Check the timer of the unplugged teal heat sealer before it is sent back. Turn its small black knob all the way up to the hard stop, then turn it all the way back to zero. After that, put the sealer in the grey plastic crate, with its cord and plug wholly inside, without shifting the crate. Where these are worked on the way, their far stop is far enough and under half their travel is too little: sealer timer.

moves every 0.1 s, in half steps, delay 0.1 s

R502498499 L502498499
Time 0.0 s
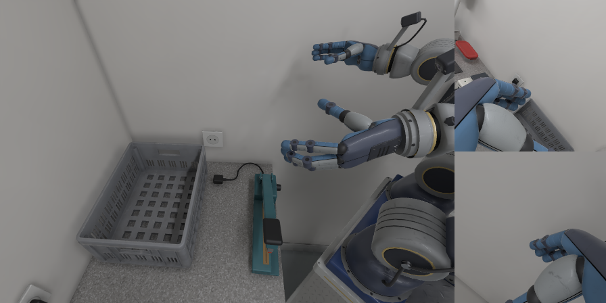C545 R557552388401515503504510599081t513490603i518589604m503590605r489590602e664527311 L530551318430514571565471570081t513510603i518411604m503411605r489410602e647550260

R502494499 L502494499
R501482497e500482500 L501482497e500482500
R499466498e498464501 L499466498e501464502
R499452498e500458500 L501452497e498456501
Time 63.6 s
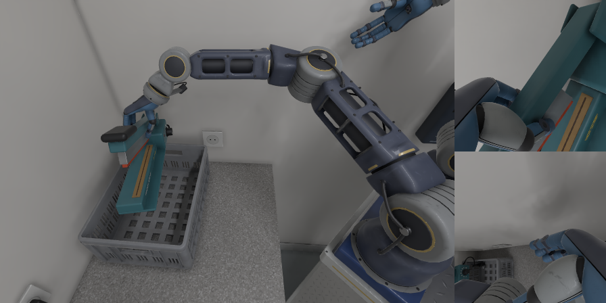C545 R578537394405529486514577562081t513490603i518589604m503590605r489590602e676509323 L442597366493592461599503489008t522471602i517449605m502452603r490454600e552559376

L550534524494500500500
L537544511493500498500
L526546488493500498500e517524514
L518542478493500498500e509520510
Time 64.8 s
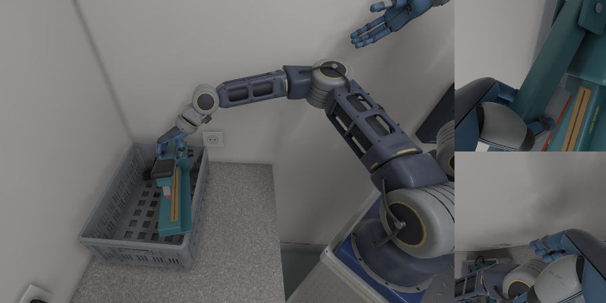C545 R578537394405529486514577562081t513490603i518589604m503590605r489590602e676509323 L456620364496587452599498489007t523471602i517449605m502453603r490455600e564570384

L501484502500502500500
L489482506498506501500
L473482508496510499500
L459480511493514498500
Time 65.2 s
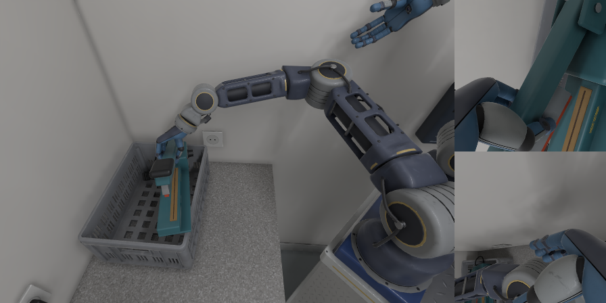C545 R578537394405529486514577562081t513490603i518589604m503590605r489590602e676509323 L455620364496587451599498487007t523471602i517449605m503453603r490455600e564570384

L451478509493516498500e452496482
L441474512493520498500e444494476
L440476515491522499500e444496474
L456480512492524500500e460490479
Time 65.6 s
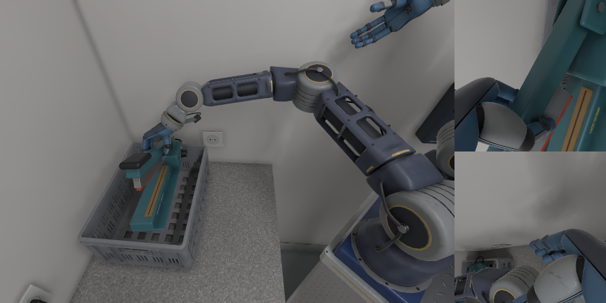C545 R578537394405529486514577562081t513490603i518589604m503590605r489590602e676509323 L444618366492584447597494475008t523471602i517449605m502453603r490455600e553570380

L477488505494524500500e481482485
L497492499496526501500e498470492
L510496497499526503500e513458494
L516498497499526503500t499456466r500504499e512450490
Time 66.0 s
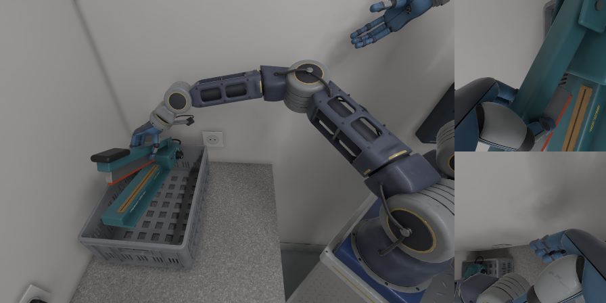C545 R578537394405529486514577562081t513490603i518589604m503590605r489590602e676509323 L437618367482581445590491457008t523471602i517449605m502452603r490454600e548566376

L516498497497526503500e503444482
L515498495497526503500
L515498495499526503500i499532482r501504498
L515498495499526503500
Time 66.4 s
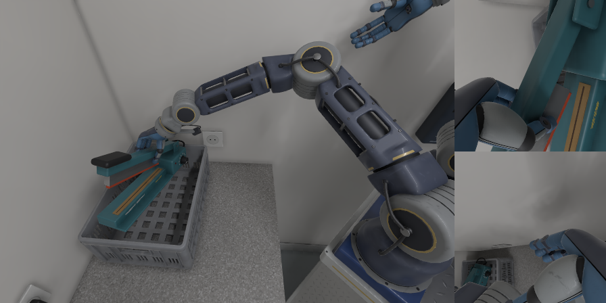C545 R578537394405529486514577562081t513490603i518589604m503590605r489590602e676509323 L439622366469580449579492439007t526471602i517449605m503454603r490456600e549550370

L515498495499526503500
L513496496499524503500
L511494496499520503500
L510490497498516501500
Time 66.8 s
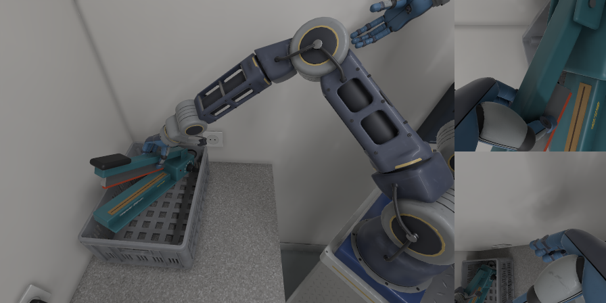C545 R578537394405529486514577562081t513490603i518589604m503590605r489590602e676509323 L441625365460579454568492427007t526471602i517449605m503454603r490456600e543538357

L510486499501514502500
hold
L504482499
L506486505502502499500
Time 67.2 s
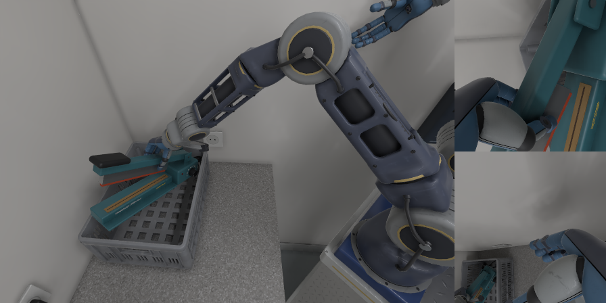C545 R578537394405529486514577562081t513490603i518589604m503590605r489590602e676509323 L442625364455578457561492421007t526471602i517449605m503454603r490456600e535531342

R504498499
hold
R504498499 L506488500
L506494498506498500500
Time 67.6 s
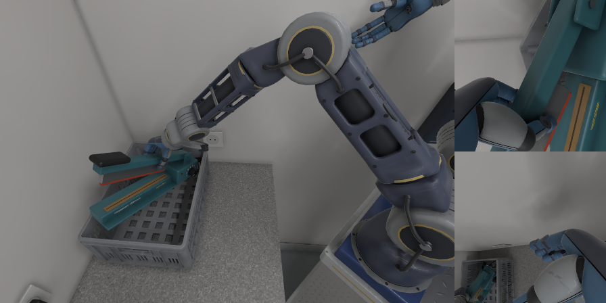C545 R578537394405529486514577562081t513490603i518589604m503590605r489590602e676509323 L442625365455578457561492421007t526471602i517449605m503454603r490456600e535531342

L504498499513498500500
L501502497516498499500
L500504500519498500500
L502508499521496502500
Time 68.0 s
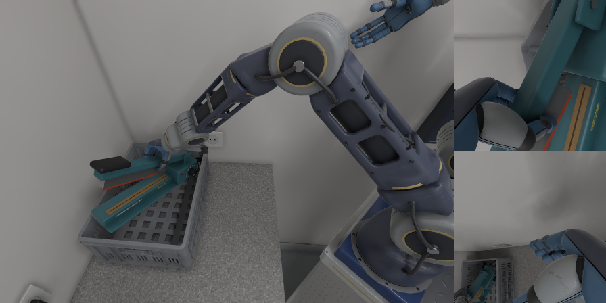C545 R578537394405529486514577562081t513490603i518589604m503590605r489590602e676509323 L441627365456581462562497422007t526471602i517449605m503454603r490456600e530531334

L500506500523496501500
L498504501523496499500
L496506501522496497500
L490510503515496489500
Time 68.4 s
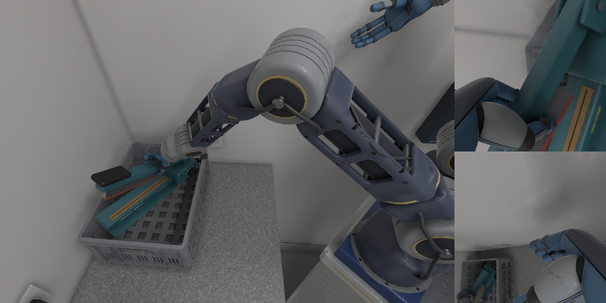C545 R578537394405529486514577562081t513490603i518589604m503590605r489590602e676509323 L440632365457586473564508424007t525471602i517449605m503453603r490455600e521535321

L484512503507496481500
L483512507502496480500
L481510506500496481500
L479506507500496481500
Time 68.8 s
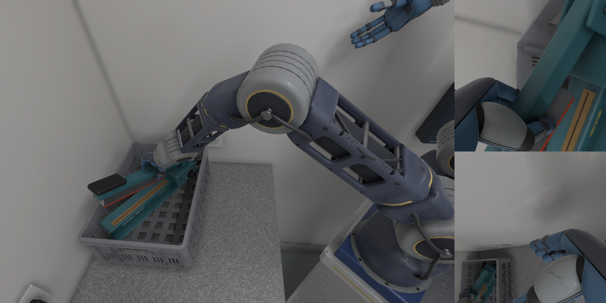C545 R578537394405529486514577562081t513490603i518589604m503590605r489590602e676509323 L437639365468592476567504426008t524471602i518449605m502453603r490455600e518540325

L480504509500496481500
L483504507499498484500
L492506502498500486500
L507504496499504496500
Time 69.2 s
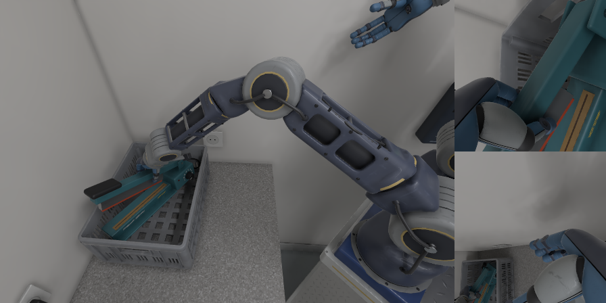C545 R578537394405529486514577562081t513490603i518589604m503590605r489590602e676509323 L433645366482595473567492426008t524471602i517449605m502453603r490455600e522550344

L523502495502510506500
R503498497 L531500490500512508500
L531500492500512506500
L527502493503510503500
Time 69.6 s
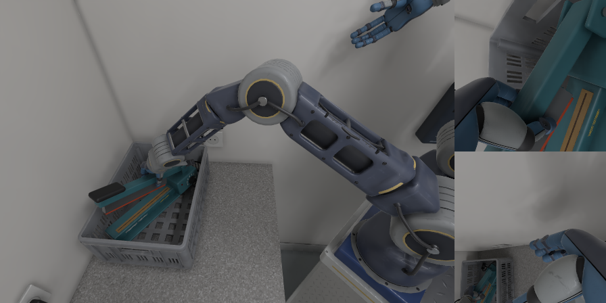C545 R578537394405529486514577562081t513490603i518589604m503590605r489590602e676509323 L436649365479594472562491422007t524471602i517449605m502453603r490455600e519548338

L518506492506508500500
L510508493508504498500
L504508492508502493500
L500508494510502491500
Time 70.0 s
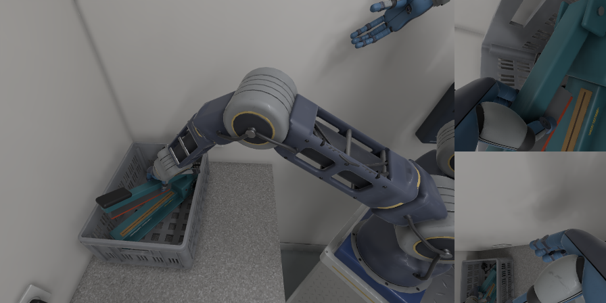C545 R578537394405529486514577562081t513490603i518589604m503590605r489590602e676509323 L439653363475594476558494419007t525471602i517449605m502453603r490456600e513549323

L498508494510502491500
R504498499 L501506496508502491500
L503502495506502494500
L503498497505500496500
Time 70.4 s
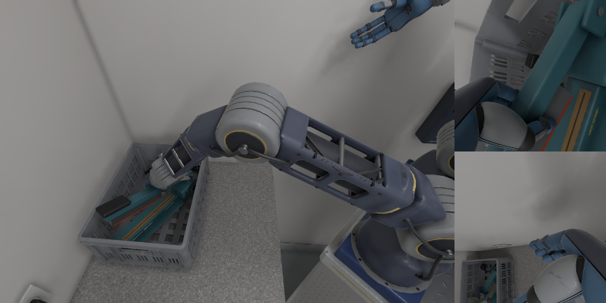C545 R578537394405529486514577562081t513490603i518589604m503590605r489590602e676509323 L438658362481596481557495418007t525471602i517449604m502454603r490456600e510553321

hold
L503498497
hold
L503512495500500500500t498463477i500525488m501508496r500502499
